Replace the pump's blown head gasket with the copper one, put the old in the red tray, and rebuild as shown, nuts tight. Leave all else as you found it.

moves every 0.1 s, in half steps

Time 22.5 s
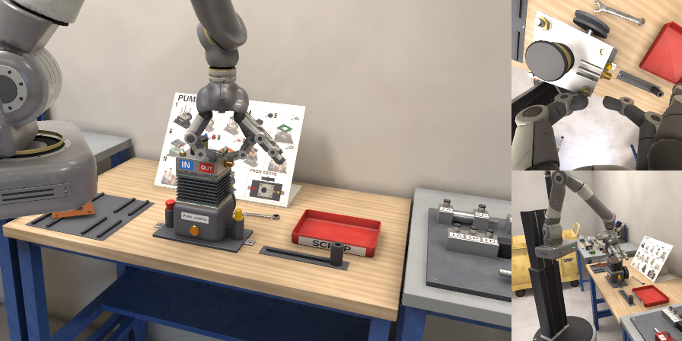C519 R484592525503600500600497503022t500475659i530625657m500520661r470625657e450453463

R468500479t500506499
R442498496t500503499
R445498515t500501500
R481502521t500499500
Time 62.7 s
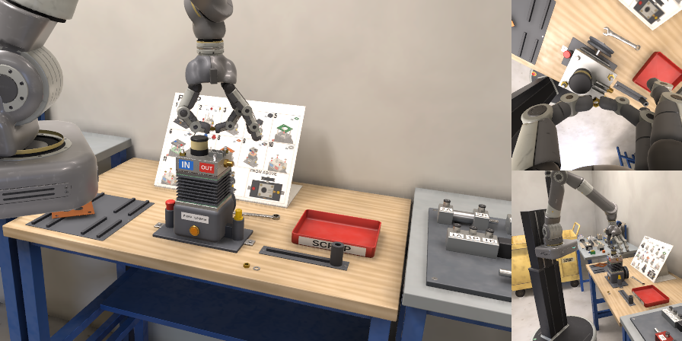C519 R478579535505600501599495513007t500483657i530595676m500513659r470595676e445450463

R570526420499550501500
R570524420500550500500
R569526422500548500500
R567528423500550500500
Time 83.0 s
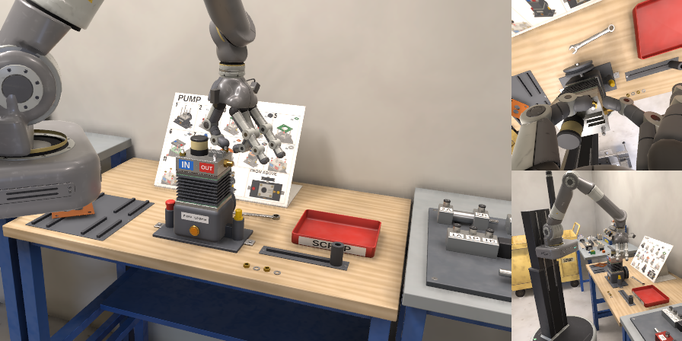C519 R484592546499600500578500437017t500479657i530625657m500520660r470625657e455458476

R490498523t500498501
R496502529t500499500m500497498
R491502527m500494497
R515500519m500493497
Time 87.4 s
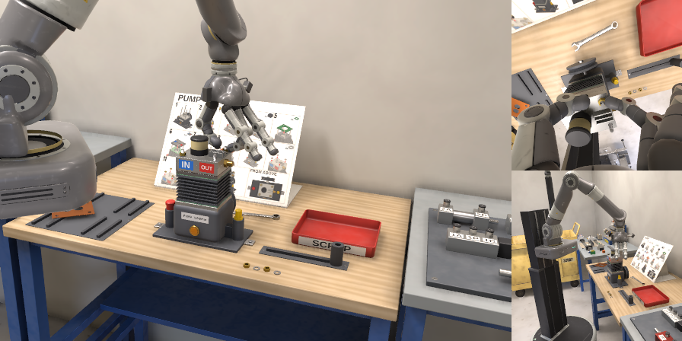C519 R482591548502600498578497437024t500476658i530625657m500524661r470625657e454459478

R491504527t500501500m500496499
R511500515m500495498
R541500497m500495498
R550500469
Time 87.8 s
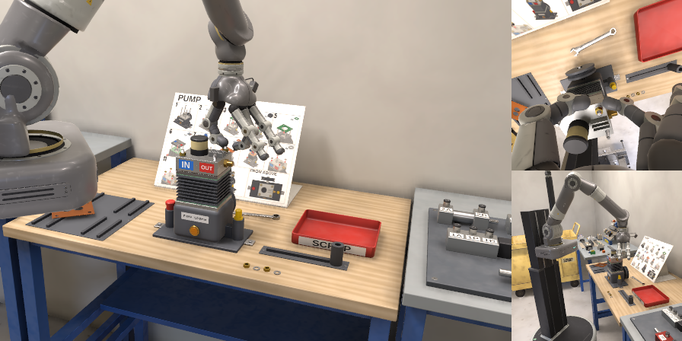C519 R488592549502600498578497438018t500478658i530625657m500519660r470625657e457461480

R535500453m500500501
R499498472m500501501
R470500497
R461504486t500499500e488490492
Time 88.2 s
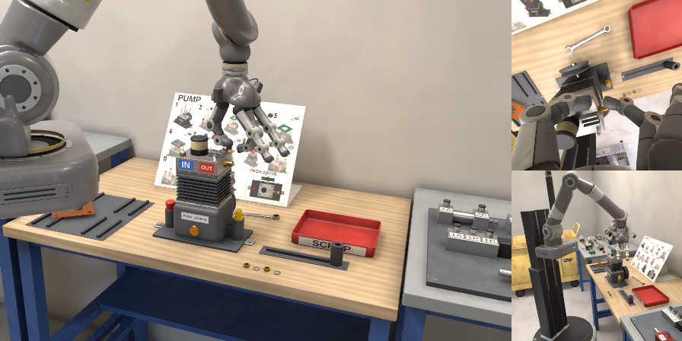C519 R488591546503600499578497438016t500480657i530625657m500520660r470625657e456459476

R465506470
R457506479t500496502
R449506497
R459504506
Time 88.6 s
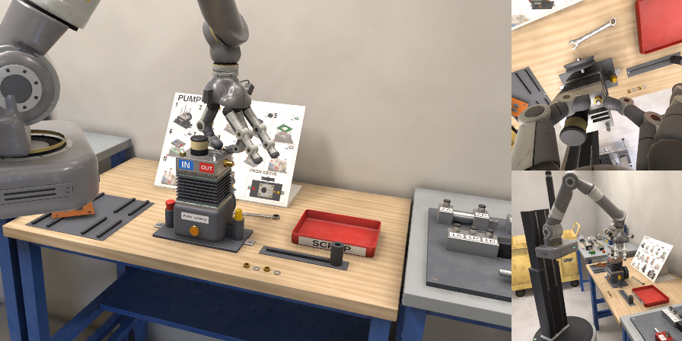C519 R482592545502600498578497437021t500478658i530625657m500521661r470625657e455458477

R497498527
R499502531t500501500
R490502529m500496498
R511500515m500495498
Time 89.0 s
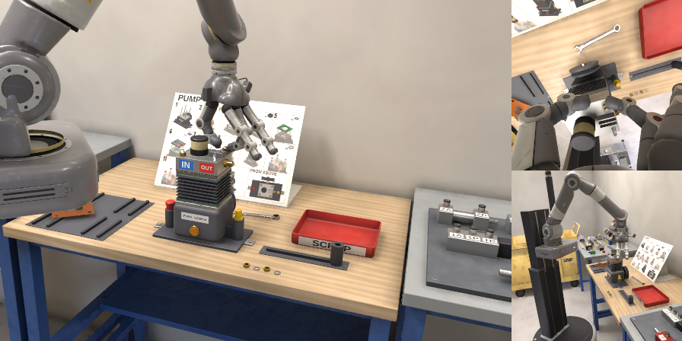C519 R482592551502600498578497438022t500478658i530625657m500523661r470625657e455460480

R541500497m500494497
R550500472m500497499
R533500455m500500501
R499498472m500501501
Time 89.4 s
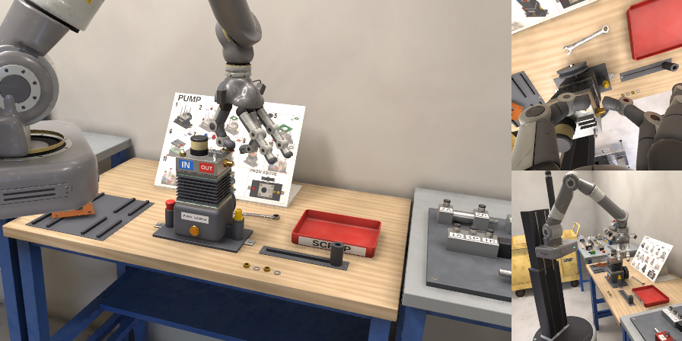C519 R491591545502600499578498438018t500478658i530625657m500519660r470625657e457460477

R471500496
R461504486t500499500
R463504469
R458506478t500497501e493494493
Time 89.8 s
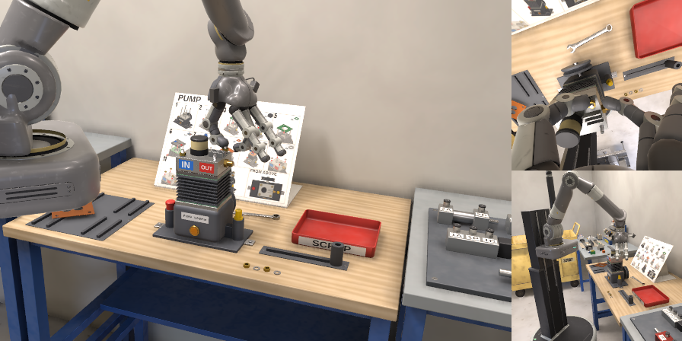C519 R485591544502600498578497437020t500476658i530625657m500520660r470625657e454457476

R462506497
R491500530
R504502537t500501500
R497500533
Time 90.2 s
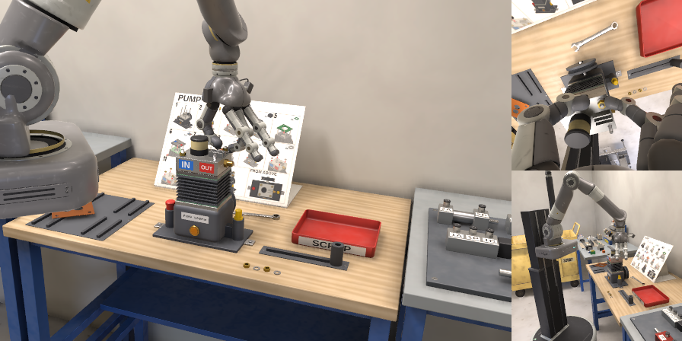C519 R483592548502600498578497437023t500477658i530625657m500523661r470625657e455459478

R488500525
R512500514m500495498
R541500497
R550500469
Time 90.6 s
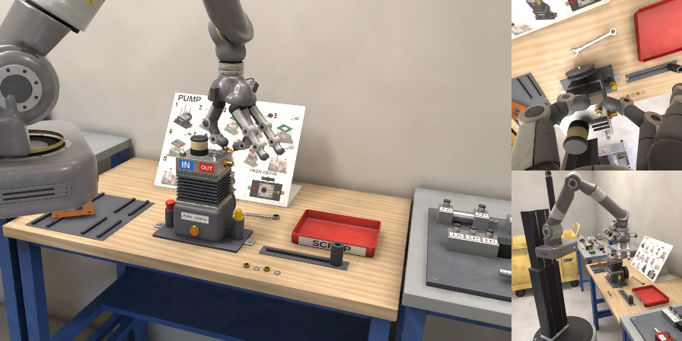C519 R488592549502600498578497438019t500477658i530625657m500519660r470625657e457461479

R535500453m500501500
R499498472
R470500497
R461504486
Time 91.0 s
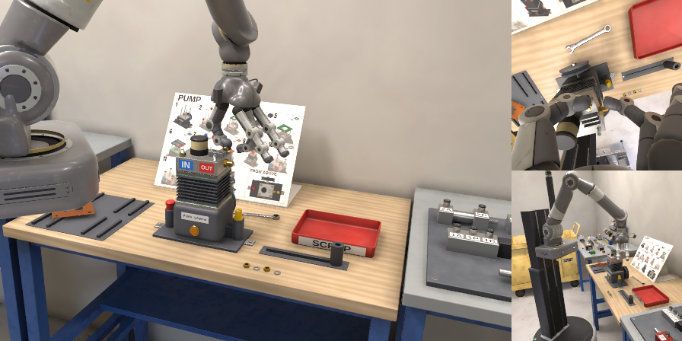C519 R487591545502600499578498438019t500478657i530625657m500520660r470625657e456459476

R466502469
R481502485
R494502516
R498502523t500502500
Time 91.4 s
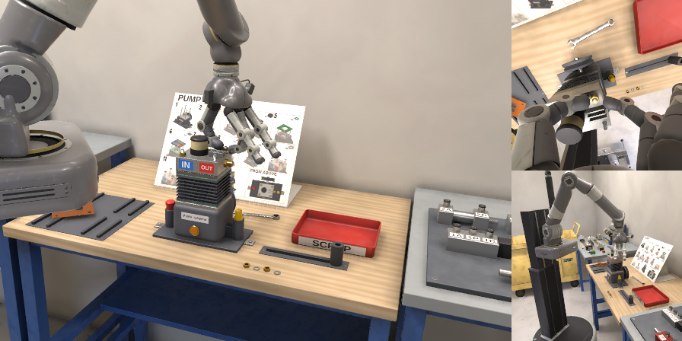C519 R484592545502600498578497438020t500477658i530625657m500520660r470625657e454458476

Rt500501500
R499498499
hold
hold
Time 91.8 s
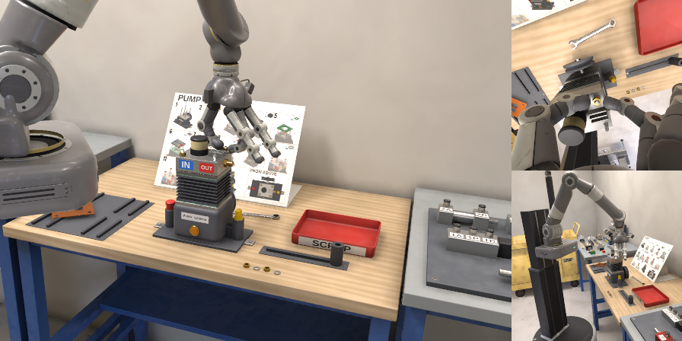C519 R483592545502600498578497438019t500478658i530625657m500520660r470625657e454458477

R500500500
hold
hold
hold
R492502500e504500496
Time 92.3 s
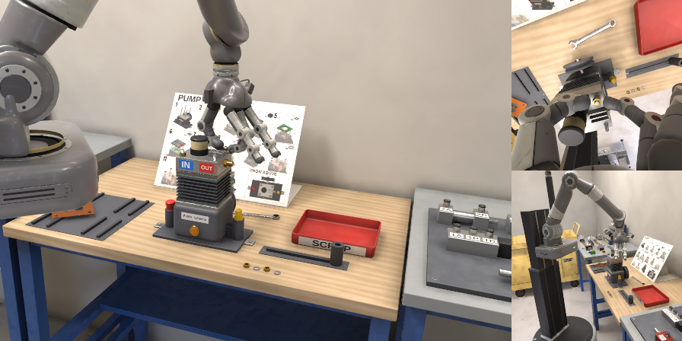C519 R483592545502600498578497438019t500478658i530625657m500520660r470625657e454458477

R486502503
R494500513
R502500524m500498500
R497500530
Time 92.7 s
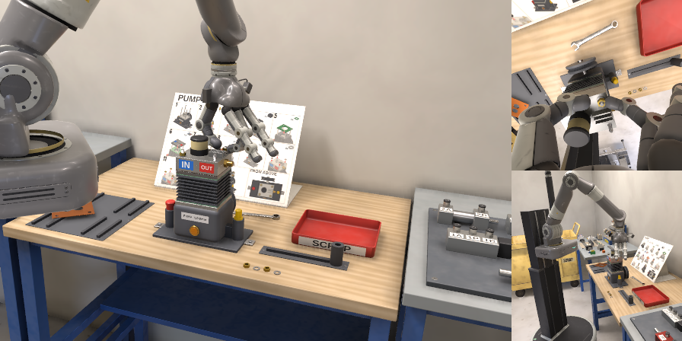C519 R483592547502600498578497438023t500478658i530625657m500524661r470625657e455459478

R490500526m500495499
R512500514m500494498
R542500495m500493497
R550500469m500497499
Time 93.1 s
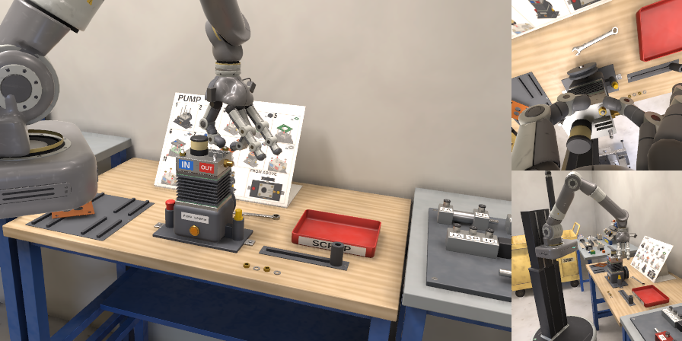C519 R486592550502600498578497438018t500478658i530625657m500519660r470625657e457461480

R535500453m500501500
R499498472
R471500496
R461504486
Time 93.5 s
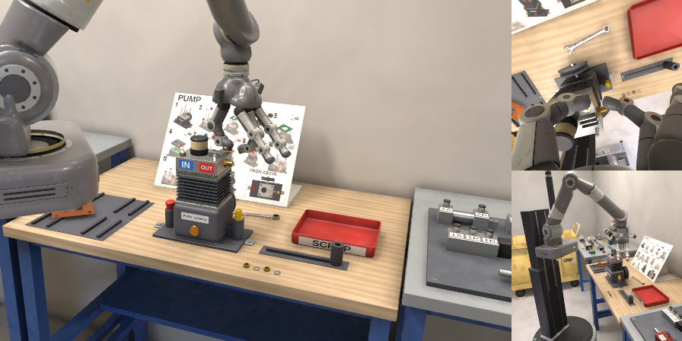C519 R488592545502600499578498437019t500478658i530625657m500520660r470625657e456459476

R466502469
R472500486
R481500521t500502499
R492502536e512512516
